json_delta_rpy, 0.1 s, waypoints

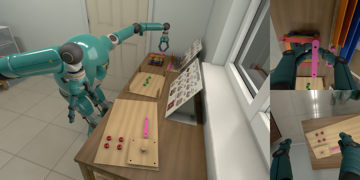R 365 -471 251, 0 0 -100, 0 100 0, 126, tips 0 -75 146, 12 74 147, -12 74 147. L 447 693 138, 1 -1 -100, 100 6 1, 14, tips 0 16 146, 12 -15 146, -12 -14 146. Base. Camera 728 -823 666, -30 77 -57, 93 38 3

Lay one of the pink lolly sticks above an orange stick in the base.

{"right": {"position": {"x": -0.1, "y": 0.1, "z": -0.2}}, "left": {"position": {"x": 3.7, "y": 2.4, "z": -2.0}, "rotation": {"roll": 0.2, "pitch": -0.1, "yaw": 0.6}, "grip": 0.00, "thumb": {"thumb_x": 0.0, "thumb_y": -8.0, "thumb_z": -2.6}, "index": {"index_x": 0.0, "index_y": 6.1, "index_z": -2.3}, "middle": {"middle_x": 0.0, "middle_y": 5.8, "middle_z": -1.5}}, "base": {"forward": 0.1, "left": -0.5, "turn_left": 0.0}}
